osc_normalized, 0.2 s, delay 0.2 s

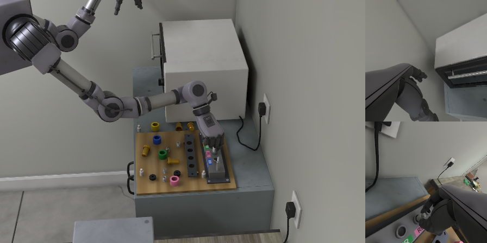R 544 -530 70, -1 -1 -100, 0 -100 1, 2, tips 15 34 124, 21 57 125, 5 45 63, -12 43 56, -28 39 51. L 616 192 328, 0 0 -100, -100 0 0, 96, tips 15 12 123, 26 -105 124, 5 -106 125, -16 -106 122, -40 -102 103. Base. Camera -442 -1766 1354, 45 66 -59, 82 -57 0

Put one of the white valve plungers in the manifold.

[0.002, -0.003, -0.019, 0.000, 0.000, 0.000, 1.00, 0.000, 0.000, 0.000, 0.000, 0.000, 0.000, 0.000, 0.000, 0.000, 0.000, 0.000, 0.000, 0.000, 0.000, 0.000, 0.000, 0.000, 0.000, 0.000, 0.000, 0.000, -1.00, 0.000, 0.000, 0.000, 0.000, 0.000, 0.000, 0.000, 0.000, 0.000, 0.000, 0.000, 0.000, 0.000, 0.000, 0.000, 0.000, 0.000, 0.000]
